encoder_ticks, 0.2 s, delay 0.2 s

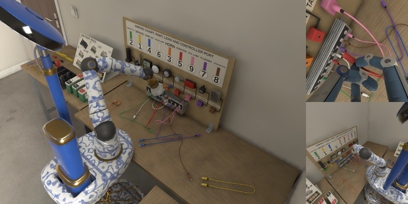R joints -71 42 -86 119 -131 -39 -37, 528 -18 204, 39 -25 -89, -92 -4 -39, 14, tips 0 28 102, 8 1 134, -9 0 134. Torso joints 525. Base. Camera -415 -755 1236, 56 50 -66, 67 -74 1
1238,2522,1073,3400,561,1607,1625,14,0,28,102,8,1,134,-9,0,134,525,0,0,2048

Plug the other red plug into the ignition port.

1406,2573,1230,3264,611,1619,1571,0,0,28,102,-4,0,126,4,-1,126,525,0,0,2048
